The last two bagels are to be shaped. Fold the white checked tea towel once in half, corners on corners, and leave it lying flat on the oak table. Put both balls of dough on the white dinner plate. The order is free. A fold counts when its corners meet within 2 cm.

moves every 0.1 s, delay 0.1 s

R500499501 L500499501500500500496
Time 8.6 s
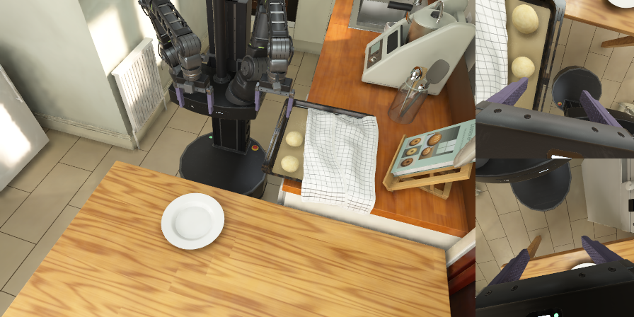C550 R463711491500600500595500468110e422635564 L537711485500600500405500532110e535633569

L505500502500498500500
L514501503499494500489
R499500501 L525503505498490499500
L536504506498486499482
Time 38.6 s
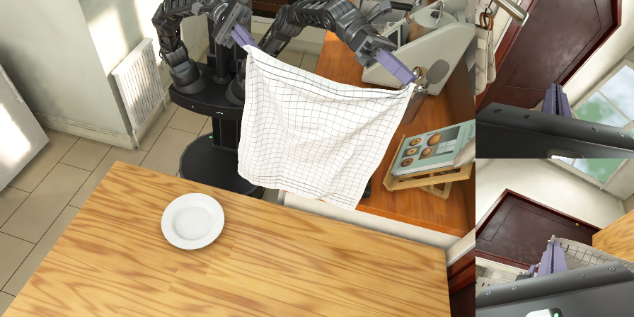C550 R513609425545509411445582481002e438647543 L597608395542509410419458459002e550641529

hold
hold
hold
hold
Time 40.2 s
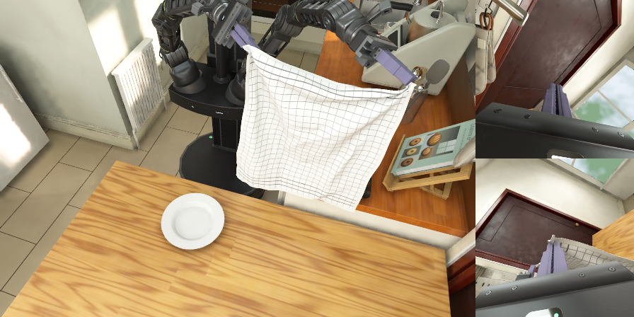C550 R513609425545509411445582481002e438647543 L597608395542509410419458459002e550641529

hold
hold
hold
hold
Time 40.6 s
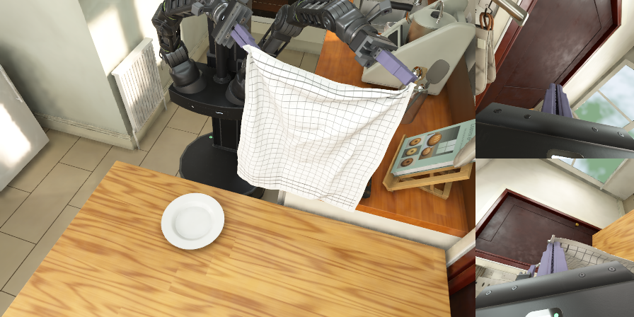C550 R513609425545509411445582481002e438647543 L597608395542509410419458459002e550641529

R500514505503499502500 L501513505503500501500
R501531509506499505500 L503529508507500503500
R501544512509499507500 L504541511510500505500
R501552514512499508500 L506549513512500506500
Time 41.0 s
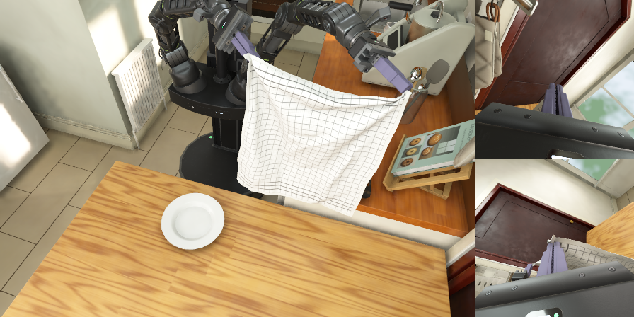C550 R514621428545518412441579486002e433644545 L599619397541519411421458455002e550640533

R501557514513499509500e488499501 L506553513513500506500
R501555511512499509500 L505552510513501506500
R496545497508500507500 L499543496509501505500
R491535481503501504500 L493533480504501503500
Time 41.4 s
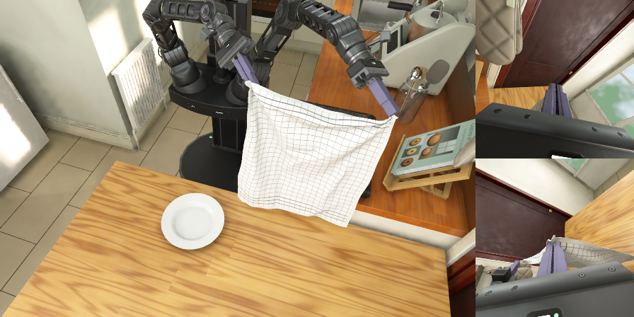C550 R514643431542537417432573498002e429645545 L601641399538537415424460449002e551640535

R487526466499502502500 L488525466501502502500
R485520459497503501500 L486518460498503501500
R484521459496503501500 L485519459497503500500
R484525461496504501500 L485524461497502501500
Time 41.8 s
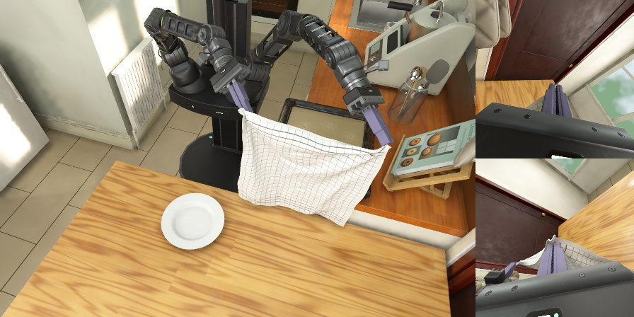C550 R508655413538536415430571499002e431651536 L595652382534537414423458452002e551646521

R485530464498504502500 L485530463498502501500
R487536466498503503500 L487535465499503501500e502524470
R487540468499503503500 L488538467499503501500e502526471
R489539471499502503500 L489538470499502501500e499526472
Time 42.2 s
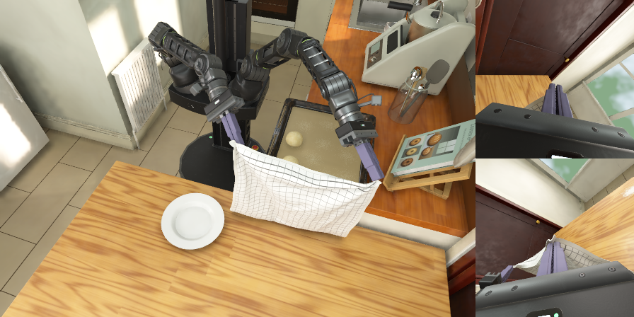C550 R503671397532535412427569501002e435661528 L590668366530537412422456455002e551656508

R490532478499501503500 L489531477500502501500
R492523485499501503500 L492522484
R495511493 L496511493
hold
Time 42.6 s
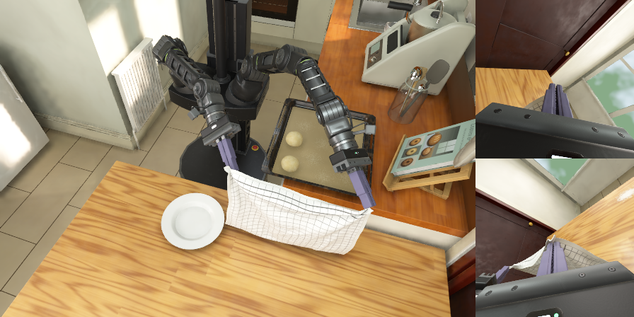C550 R500682389530536412425566501002e438668523 L586679357528538412422455456002e550663501

hold
hold
hold
hold
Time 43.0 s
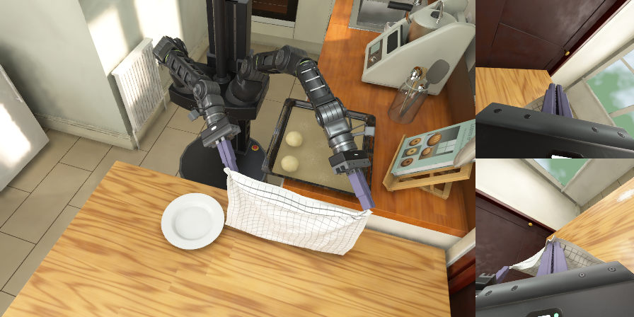C550 R499682389530536411425566501002e438668523 L586679357528537412422455456002e550663501

hold
hold
hold
hold
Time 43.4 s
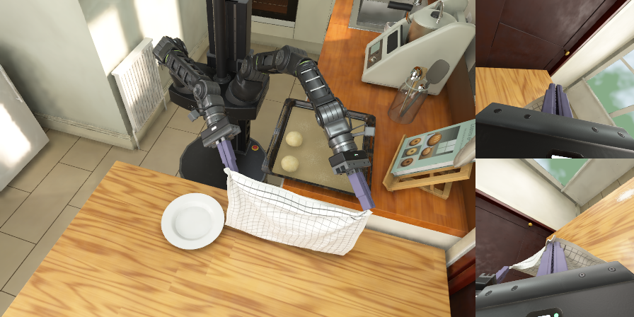C550 R500682389530536411425566501002e438668523 L586679357528537412422455456002e550663501

hold
hold
hold
hold
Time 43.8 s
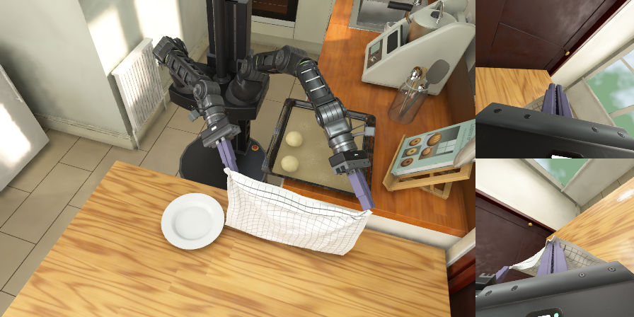C550 R500682389530536411425566501002e438668523 L586679357528537412422455456002e550663501

hold
hold
hold
hold
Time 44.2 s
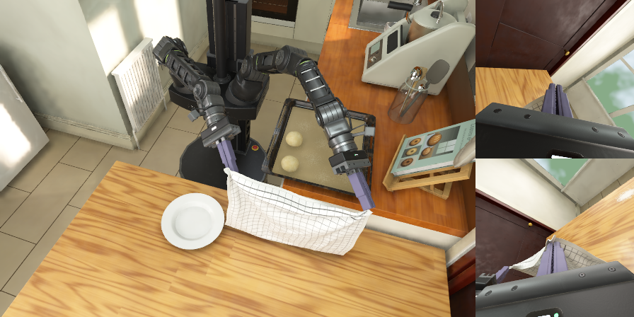C550 R500682389530536411425566501002e438668523 L587679357528537412422455456002e550663501

hold
hold
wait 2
R496508495498500500500 L498507495498499500500
R492518486496500501500 L496517487495498499500
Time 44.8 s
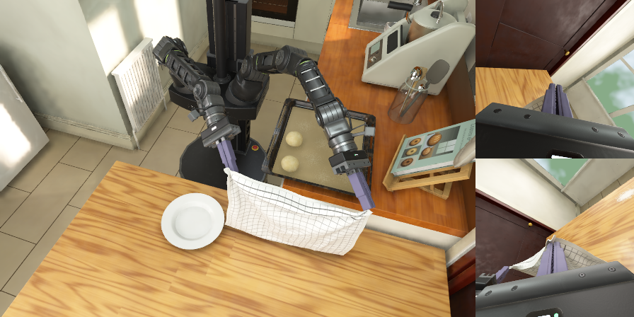C550 R499683388530535411425566500002e438669522 L586680357529536411422455456002e550664500

R488528478495500501500 L494527478493497498500
R486531475493501502500 L493531475492496498500
R487534475492501502500 L493534475491495498500
R489535478492500502500 L494534478491495497500
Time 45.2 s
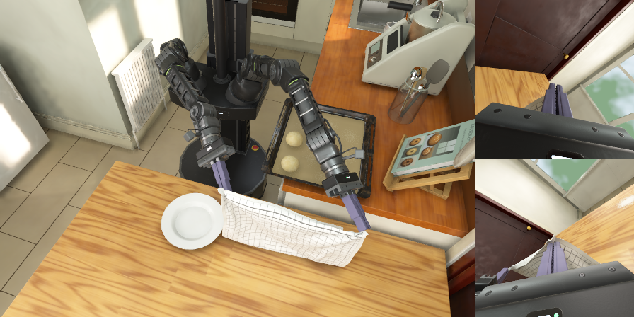C550 R494697377528527408423564495002e440679517 L584694346535526410424452457002e541674490

R491537485496499503500 L493534484494496498500
R494537492500499505500 L494535491497497501500
R496537499503499507500 L498536498499496502500
R498538503504499507500 L500537502501496502500
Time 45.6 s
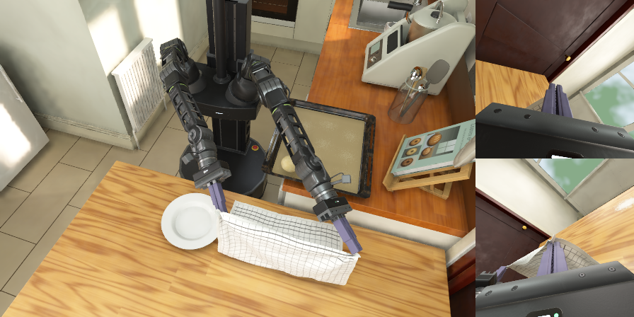C550 R491717372528530409418557493002e442691514 L583713340540522411427449454002e533688483

R499532505503499506500 L499531503501497502500
R499524505502500504500 L500523504501498502500
R499512504502500502500 L499512504
R499503504501500501500 L500503503500499500500
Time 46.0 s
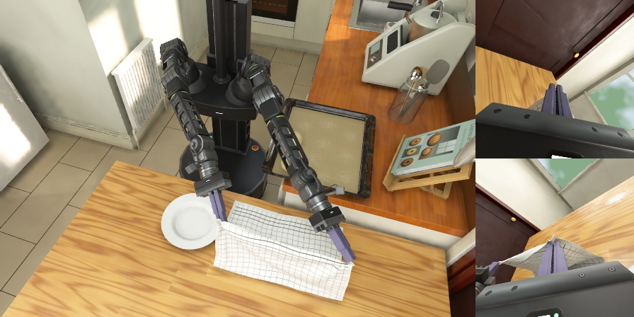C550 R491726372527534410415553495002e443695513 L583722341541524412429448452002e530693481

hold
hold
L500499503
hold
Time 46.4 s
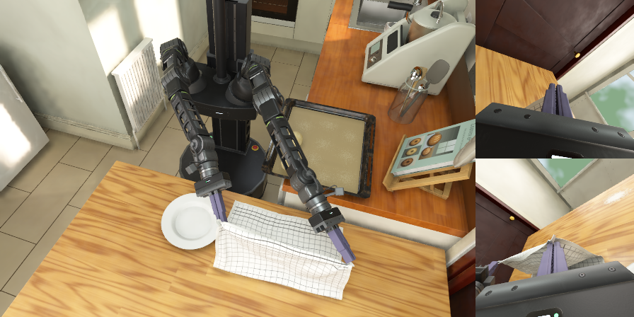C550 R491726372527534410415553495002e442695513 L583722341542524413429449452002e530693481

hold
R499498503
hold
hold
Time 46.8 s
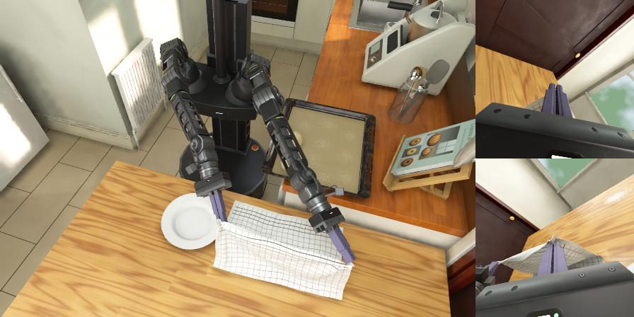C550 R491725373527534410415553495002e442694513 L583722341542524413429449452002e530693481

hold
hold
hold
hold
hold
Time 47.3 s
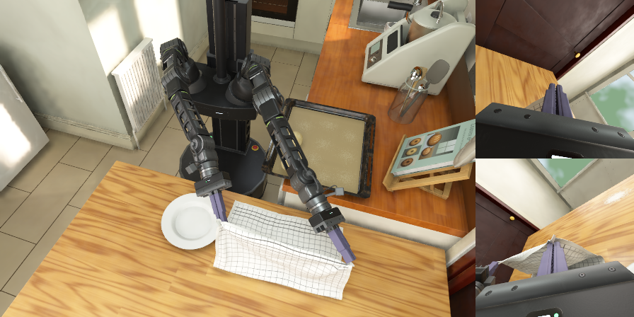C550 R491726373527534410415553495002e442694513 L583722341542524413429449452002e530693481

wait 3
R502501507499500500500 L501502506501498502500
R503504511499501499500e503483504 L502505510502496503500
R502505512499501499500e507482506 L502506512502495504500
R499509512500501499500e505485505 L502508512502494504500
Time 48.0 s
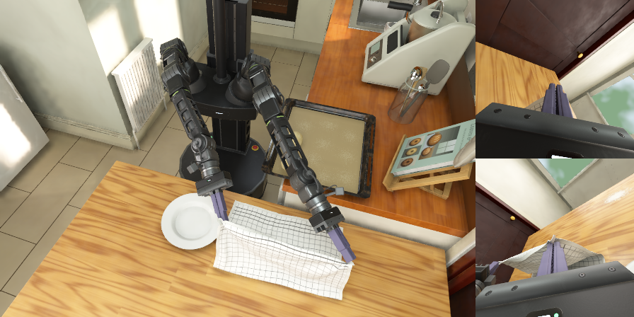C550 R492727375526533409415553495002e444688515 L584723343545527415433447448002e529691482

R500509513500502498500e496489502 L502508512502494505500
R501508513e488495499 L502508512503494505500
R502506513499502498500e486498499 L503508513503494504500
R503507513e487500499 L504510514503493505500
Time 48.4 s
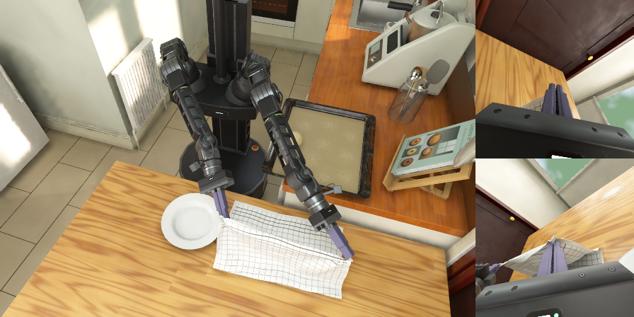C550 R493731379525532409416555497002e440685515 L585728347550534420442445440002e528689482

R505511518498502498500e486501498 L505514518504490507500
R507517523498503497500e487502498 L507520524505487509500
R508519525498503497500e492502499 L507522527505486510500
R507520524498502497500e496503499 L507522526503485510500
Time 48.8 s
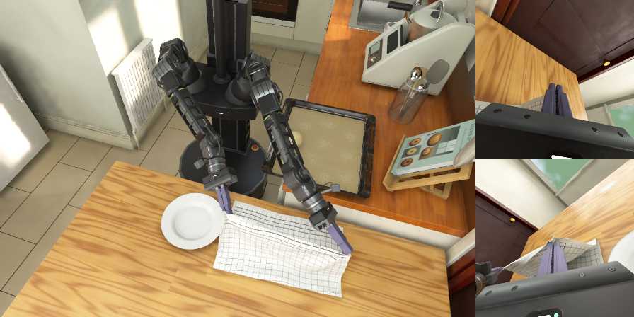C550 R496738389522529407419558499002e434685515 L588737356558546433462443427002e528687483

R507520523498502497500 L508521526501483510500
R506520521498503497500 L507521525500483509500
R506521521498503497500 L507521525499483508500
R507522522498503497500 L508522525499483508500
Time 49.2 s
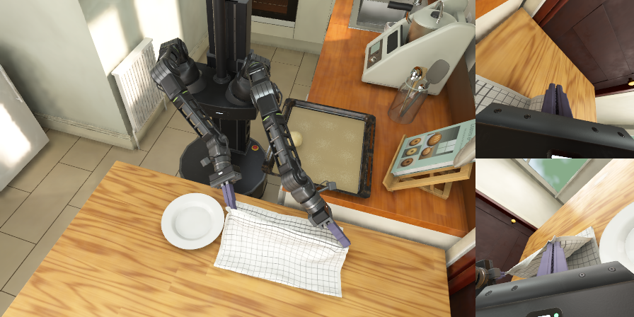C550 R499746397521526406421561500002e434687514 L591745365565554447486440421002e527689482

R507521521498503497500 L507521525499483508500
R506520520498503497500 L507520524499483508500
R505518518498503497500e512508499 L506517522499484506500
R505515516498502498500e515503501 L505516520499487504500
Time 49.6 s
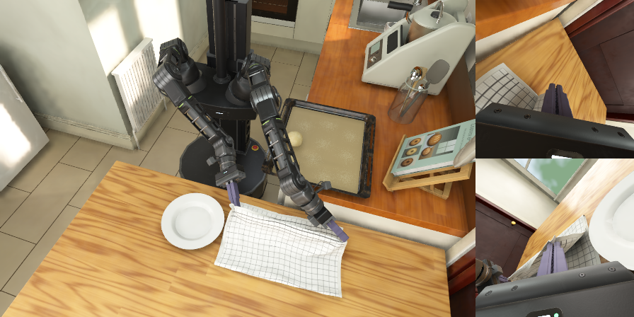C550 R502757406517522404425566501002e436691513 L595756376570562465516438423002e528694481

R505513515499502499500e514503501 L506514519498488503500
R504513515499502499500e512506500 L506514519498488503500
R504514514499502498500e511508500 L505512518498489502500
R504512513499502498500e511508500 L504512517498489502500
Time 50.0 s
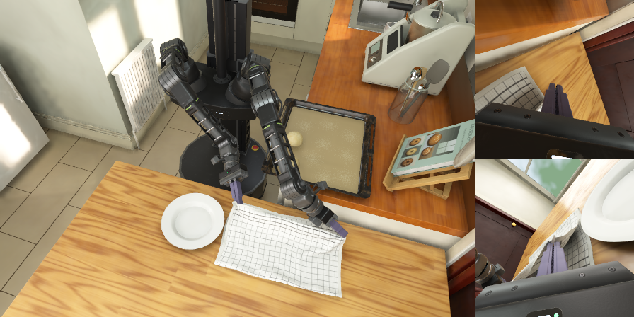C550 R505763412516520403426567502002e442693513 L598763384572565475532437429002e528697480

R503511513499502498500e513506501 L503512517499489502500
R504511513499502498500e517503503 L504512517499489502500
R504510512499502499500e517504503 L504511516498489502500
R503508510e512502503 L503508513498491501500
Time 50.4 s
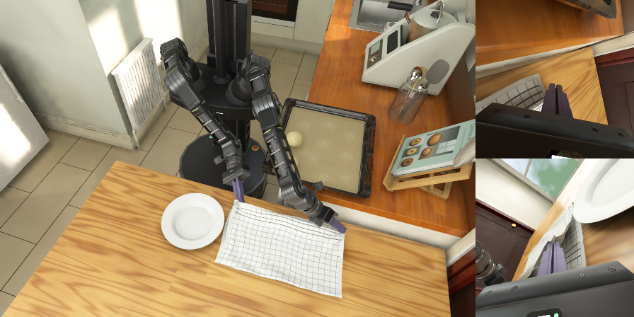C550 R507768417514518403428569503002e448694514 L599769390573567486545437437002e530702480

R501505506500501499500e506501502 L502504509499495501500
hold
L499498502
hold
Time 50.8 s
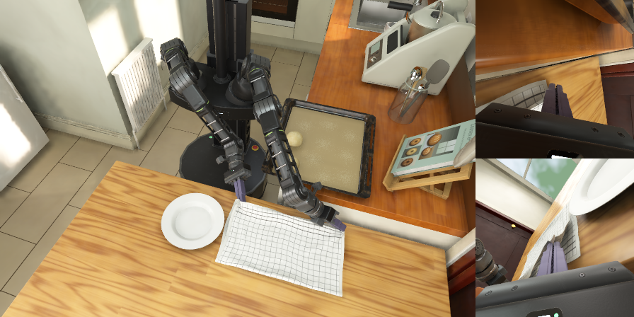C550 R507770419513518402428570503002e450695515 L600770392573567489549437439002e531704480

hold
hold
L500498502
R500499500
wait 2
R499498501
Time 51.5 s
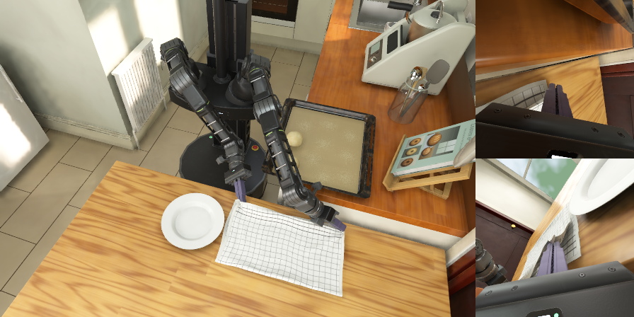C550 R507770418513518402428570503002e450695515 L600770392573567489549437439002e531704480

hold
L499498502501501499500
Re505500501 L499498501504504499500
R499499502 L499498501508507498500
R499499502e506496503 L499499501510510498500
Re508497503 L499499500511512498500
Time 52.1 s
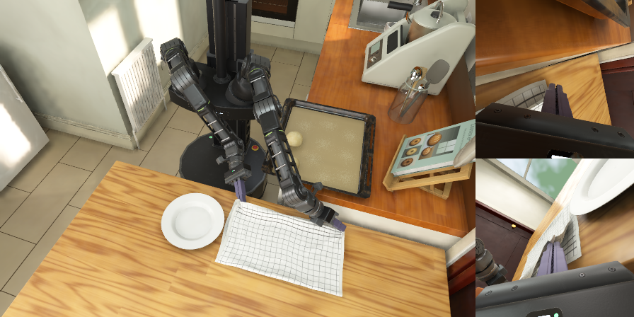C550 R507770418513518402428570503002e451694515 L600770392574567489542442431002e531704480

Re508498503 L499498500512512497500
R499500502e507498503 L499499500512512497500
R498500502e508498503 L498499500512512497500
Re508498503 L498498500512512498500
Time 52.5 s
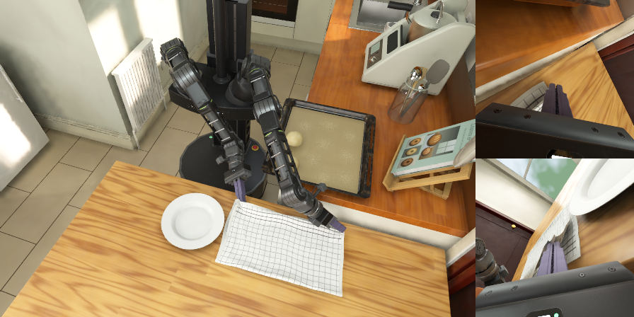C550 R507770418513517402428570503002e455692517 L599770391574566487523456413002e530704480

R498500502 L499500501512511498500
Re505499502 L500500502512511497500
Re508499503 L499500503513511497500
R499499502 L499500503513511497500
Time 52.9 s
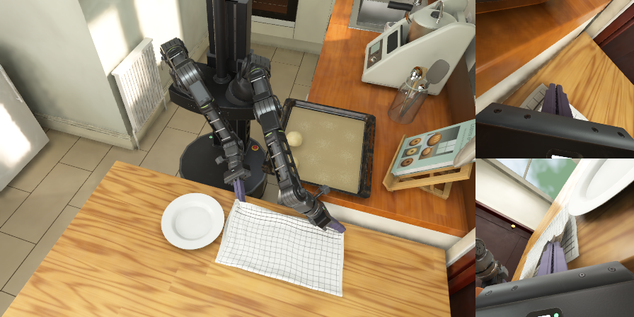C550 R507770419513518402428570503002e457691518 L599770391574565487506474404002e531704480

R499500502 L500502504513511497500
L500501504512511497500
L500501504512510497500
R498499502 L500501504510508498500
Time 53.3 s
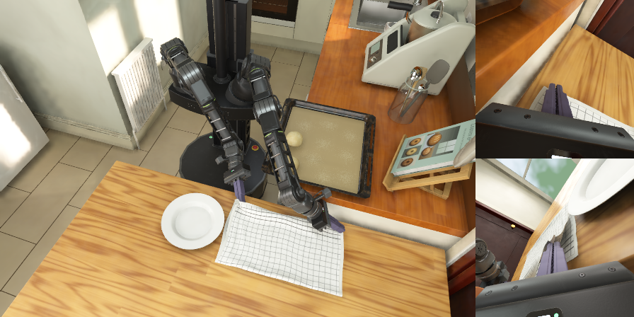C550 R507771419513518402428570503002e457691518 L599772391575564487489493401002e530703480

R498500502 L500503503507506499500
R498500502 L499503501503504499500
L498506500501502499500
R499500502 L498505499
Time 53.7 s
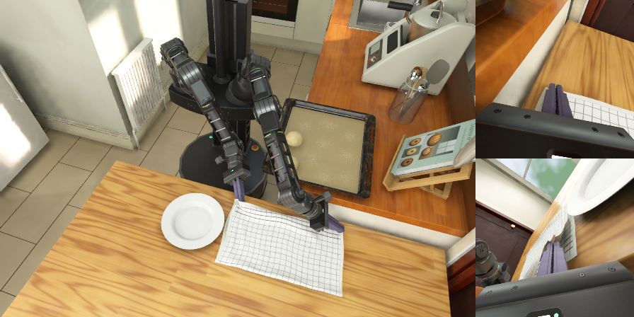C550 R506771419513518402428570503002e457691518 L599774392575564487483500401002e530705480

L499502500500501500500
hold
R499499501
L499499501
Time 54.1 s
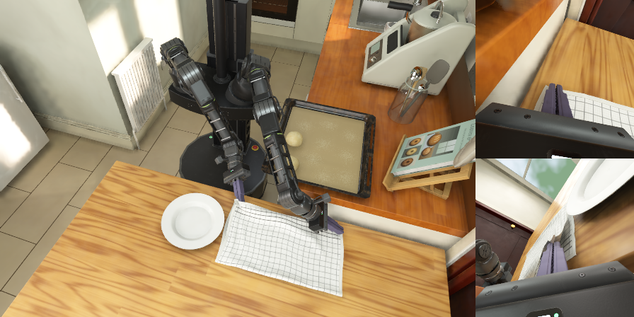C550 R506771419513518402428570503002e457692518 L599775391575564486482500402002e530705480

hold
hold
hold
L499499501
L498496497500503500500
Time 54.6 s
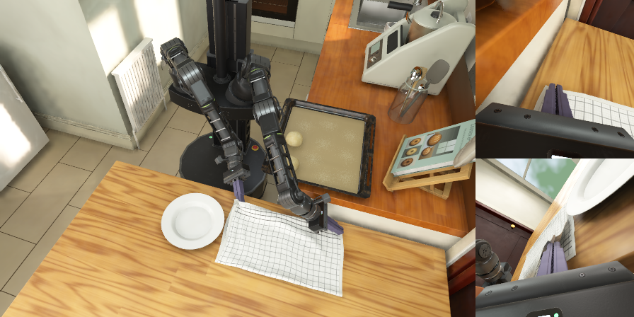C550 R506771419513518402428570503002e457692518 L599775391575564486481500402002e530706480

L496494492500506500500
L495494489499508500500
L496497489499508500500
L496498490500507500500
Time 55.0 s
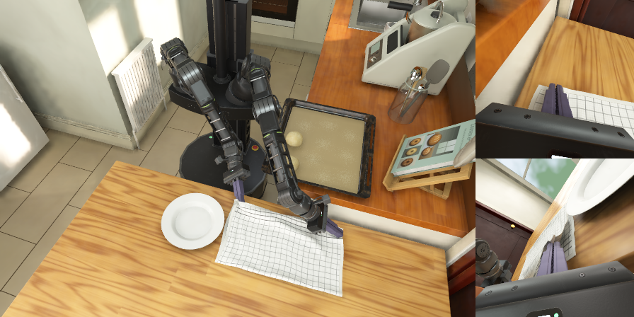C550 R506771419513518402428570503002e457692518 L597773385573564477470500404002e530703480

L497499492500506500500
L498499496500504500500
hold
hold
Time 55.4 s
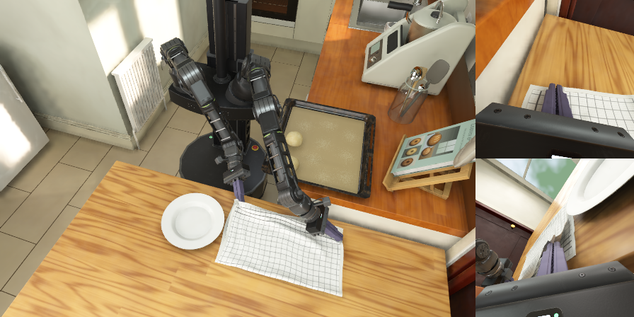C550 R506771419513518402428570503002e457691518 L597774383572564474466500406002e530703480

hold
L498489496499503500500
L496482491499506500500
L495488489500508500500
L495501489500509500500
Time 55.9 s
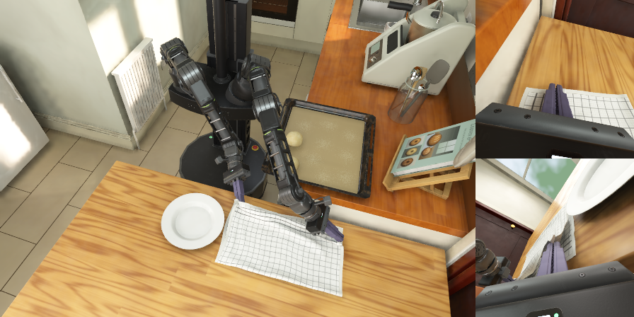C550 R506771419513518402428570503002e457691518 L596769380570564470460500408002e530699480

L496507488500509500500
L496508490500508500500
L497504494
hold
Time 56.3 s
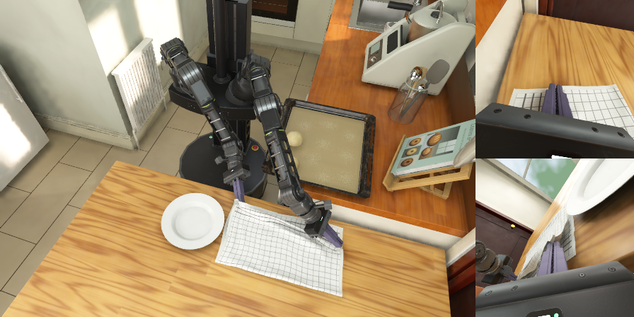C550 R506771419513518402428570503002e457691518 L594773375566565462450500414002e531702480

hold
hold
hold
L499497502
L499489502
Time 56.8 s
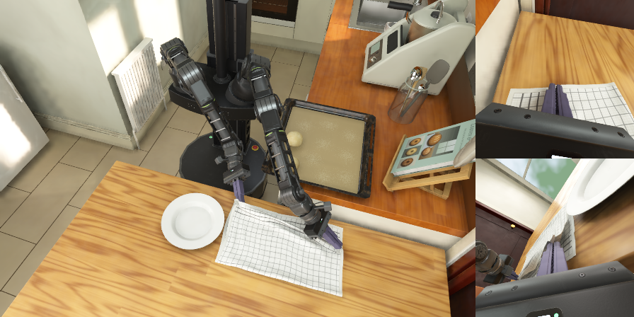C550 R506771419513518402428570503002e457692518 L594773375566565462450500414002e531701480

L499479502500501500500
L499473502e503481504
L498471502500501500500e503481504
L498474502e501485504
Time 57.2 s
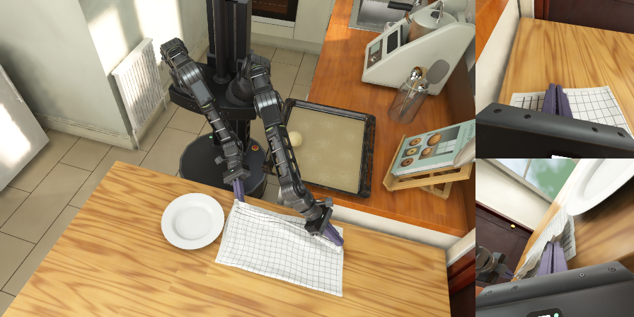C550 R506771419513518402428570503002e457691518 L593764375565565461449500414002e531693481

L498479502500501499500
L499487502
hold
hold
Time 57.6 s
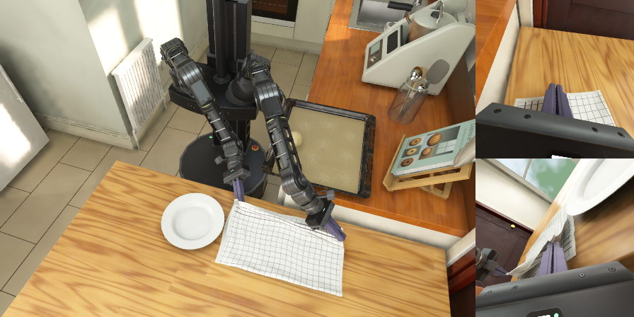C550 R506771419513518402428570503002e457692518 L593757375565564460448500415002e531689482

hold
hold
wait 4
L497499496501504499500
L494500490502510498500
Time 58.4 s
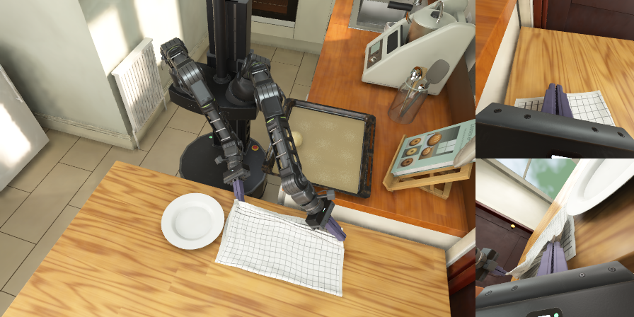C550 R506771419513518402428570503002e457691518 L593757374565564459446501416002e531689482

L491501486503514497500
L490502483504516496500
L489503482505517496500
L488505483505517496500
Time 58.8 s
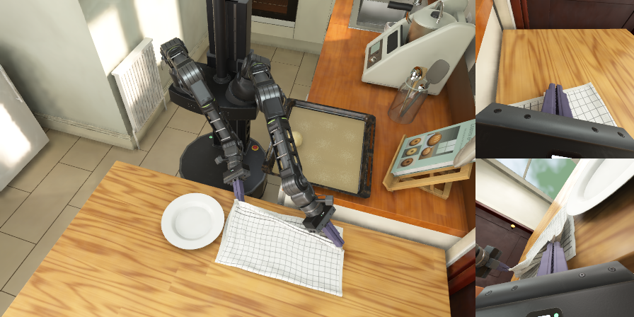C550 R506771419513518402428570503002e457691518 L588759367558564449428510431002e533692482

L488508484504517496500
L488512484503518495500
L488515485502518495500
L488517487502517495500
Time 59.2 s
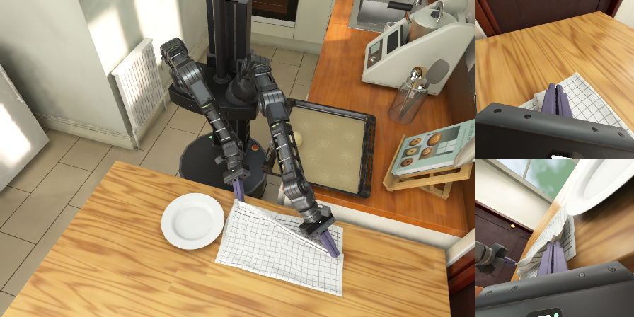C550 R506771419513518402428570503002e457691518 L584763360549564440415518450002e536697481

L490515490502514496500
L493510493501509497500
L496504497500505498500
hold
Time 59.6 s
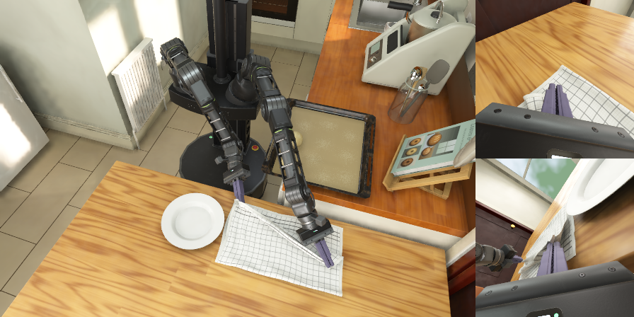C550 R506771419513518402428570503002e457691518 L581770355541563434409524466002e538703481

hold
hold
L503489508501495500500
L509480516503490499500
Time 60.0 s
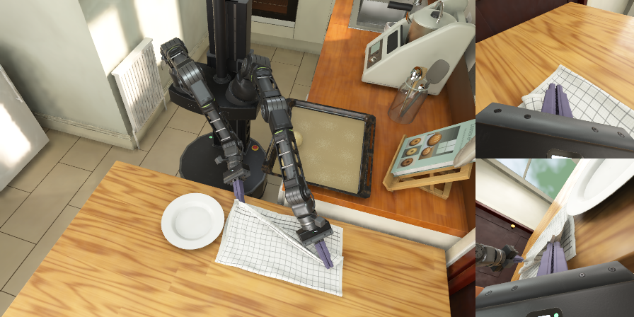C550 R506771419513518402428570503002e457692518 L581768356543563435410524464002e537701481

L513476524504487497500
L516478530505485496500
L518484535507485494500
L518492537509485493500
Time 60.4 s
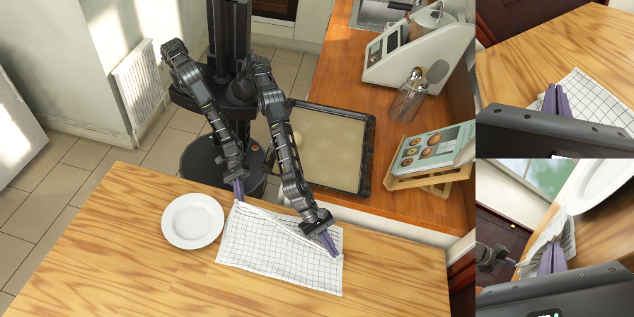C550 R506771419513518402428570503002e457692518 L588760368558565450420533449002e533692482

L517500537510486494500
L516506535510487494500
L514512532509488495500
L512516530509489496500
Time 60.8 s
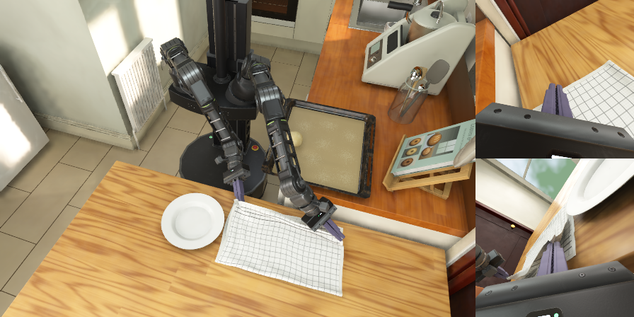C550 R506771419513518402428570503002e457692518 L595763382571565472434546441002e531694481

L511518528508490497500
L510518525507491498500
L506516517505494499500
L503513510502497499500
